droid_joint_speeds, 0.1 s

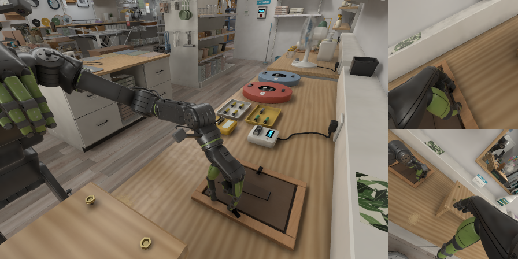R joints 125 12 -85 112 -90 95 -80, 358 40 289, 0 0 -100, 100 0 0, 96, tips 15 -12 123, 21 106 124, 4 106 125, -13 107 122, -28 104 102. L joints 53 36 -39 72 58 -59 18, 650 246 30, 4 -29 -96, -100 7 -7, 20, tips 13 -22 124, 17 -71 126, 7 -44 74, -10 -40 66, -21 -39 59. Torso joints 403. Camera 775 -60 440, -47 71 -52, 84 54 -2

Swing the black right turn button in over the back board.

[0.00, 0.00, 0.00, 0.00, 0.00, 0.00, 0.00, 0.00, 0.000, 0.000, 0.000, 0.000, 0.000, 0.000, 0.000, 0.000, 0.000, 0.000, 0.000, 0.000, 0.000, 0.000, 0.000, -0.06, -0.01, 0.00, 0.21, -0.56, -0.14, 0.88, 0.74, 0.006, 0.009, -0.001, 0.000, 0.000, 0.000, 0.000, 0.000, 0.000, 0.000, 0.000, 0.000, 0.000, 0.000, 0.000, 0.000]
